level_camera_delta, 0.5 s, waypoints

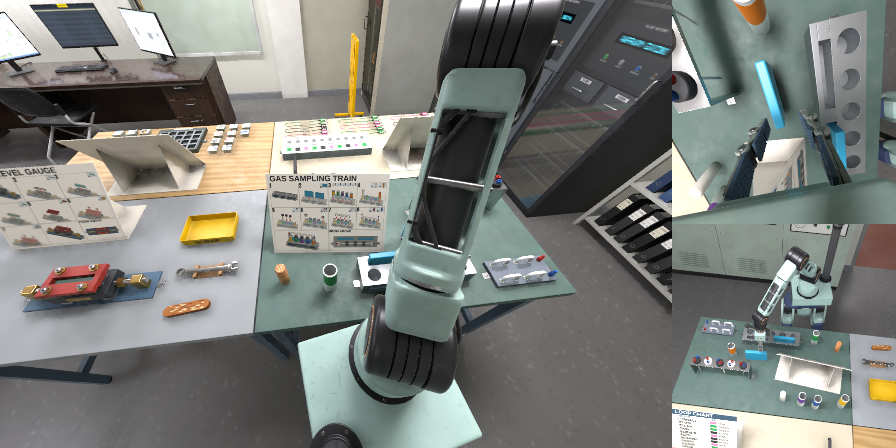R 301 594 504, 2 100 0, 17 -1 -98, 52. Base. Head -16 52. Camera 754, 0 79 62, 100 0 0

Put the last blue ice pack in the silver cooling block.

R520521519501500500500 B500500500 E500500
